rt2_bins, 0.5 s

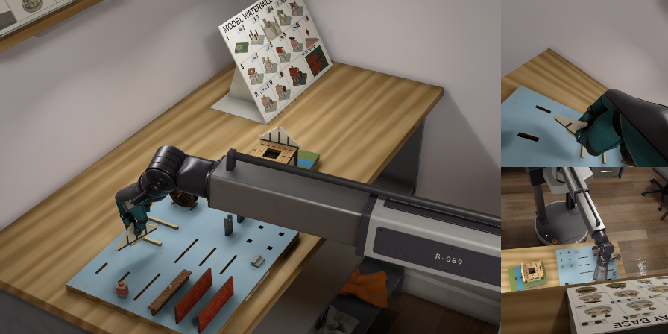R 892 -130 940, 1 0 -100, 85 -52 0, 1, tips 15 39 121, 23 55 121, 6 55 123, -8 28 65, -16 30 56. Base. Camera 336 1049 1954, 20 -80 -56, -97 -24 -2

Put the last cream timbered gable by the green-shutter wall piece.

0 70 65 141 127 128 58 255 128 128 128 128 128 128 128 128 128 128 128 128 128 128 128 128 128 128
